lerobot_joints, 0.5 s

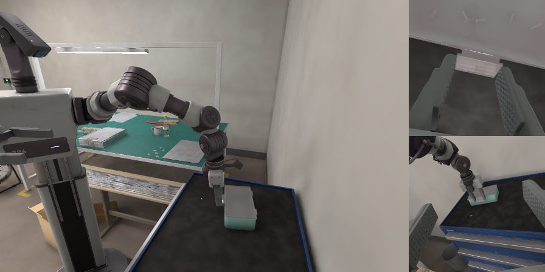R joints 60 29 -29 139 -58 -18 -69, 433 66 329, 32 94 -7, 94 -33 -12, 104. L joints 114 14 123 80 48 24 47, 515 547 52, 8 11 -99, 83 -56 0, 46. Torso joints 780. Camera 996 208 522, -81 46 -36, 48 88 2
{"right_j1.pos": 60.2, "right_j2.pos": 28.6, "right_j3.pos": -29.3, "right_j4.pos": 139.5, "right_j5.pos": -58.1, "right_j6.pos": -18.5, "right_j7.pos": -69.4, "right_grip.pos": 100, "left_j1.pos": 113.8, "left_j2.pos": 13.7, "left_j3.pos": 123.3, "left_j4.pos": 80.0, "left_j5.pos": 48.1, "left_j6.pos": 23.7, "left_j7.pos": 46.7, "left_grip.pos": 45, "t1.pos": 780.3}

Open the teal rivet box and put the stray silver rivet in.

{"right_j1.pos": 60.2, "right_j2.pos": 28.6, "right_j3.pos": -29.3, "right_j4.pos": 139.5, "right_j5.pos": -58.1, "right_j6.pos": -18.5, "right_j7.pos": -69.4, "right_grip.pos": 100, "left_j1.pos": 113.7, "left_j2.pos": 13.6, "left_j3.pos": 123.2, "left_j4.pos": 80.5, "left_j5.pos": 47.9, "left_j6.pos": 22.7, "left_j7.pos": 46.4, "left_grip.pos": 55, "t1.pos": 780.4}
